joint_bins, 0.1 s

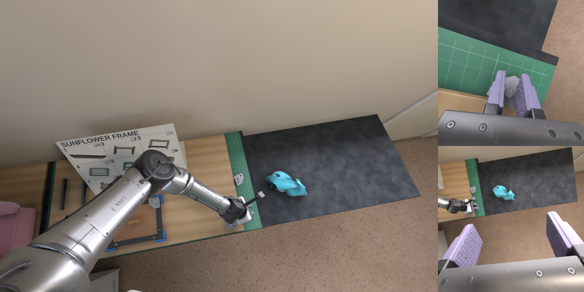R joints 62 120 -36 143 -69 65 12, 277 -401 674, 52 12 -85, 34 -94 8, 94. L joints 49 1 -128 75 21 -29 -115, 294 -103 34, 12 -45 -88, -88 -46 12, 19. Torso joints 727. Base. Head 10 68. Camera 216 10 933, 36 6 -93, 17 -99 0

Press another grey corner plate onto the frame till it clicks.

128 128 128 128 128 128 128 255 128 128 128 128 128 128 128 17 128 128 128 128 128 128
